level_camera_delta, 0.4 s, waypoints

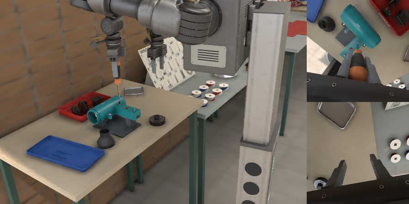R -4 640 1694, 0 100 -1, 60 0 80, 56. L -184 538 1399, -1 100 -1, 8 1 100, 29. Base. Camera 791, -2 44 90, 100 4 0

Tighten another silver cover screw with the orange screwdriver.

R500500500 L500500499500390501471 B500500500
